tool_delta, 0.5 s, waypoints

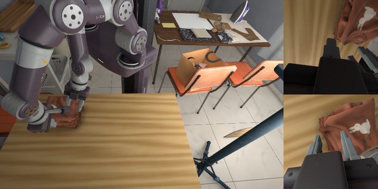R -281 608 396, -32 91 -28, -95 -29 12, 45. L -326 570 279, -10 97 22, -8 -23 97, 0. Base. Camera 1528, 6 78 63, 100 -8 0

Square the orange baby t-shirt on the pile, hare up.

R478546465512490496519 L500500500500500500501 B500500500
